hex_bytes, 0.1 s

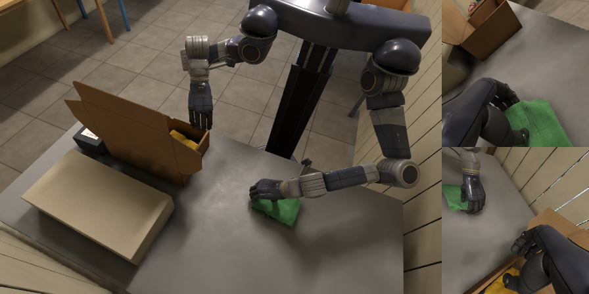R -27 630 567, 0 100 0, 11 0 -99, 40, tips 15 20 124, 21 74 126, 4 74 125, -13 75 122, -28 77 109. L 196 842 386, 1 100 0, 92 -1 -40, 46, tips 15 -16 124, 21 -77 126, 4 -77 125, -12 -77 121, -27 -80 110. Base. Camera 1642, 3 81 59, 100 -4 0

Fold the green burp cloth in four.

8008008008008008009568008008008008008008008008008008008008008008008007FF81A80080080084A800800800800800800800800800800800800800800800800800800
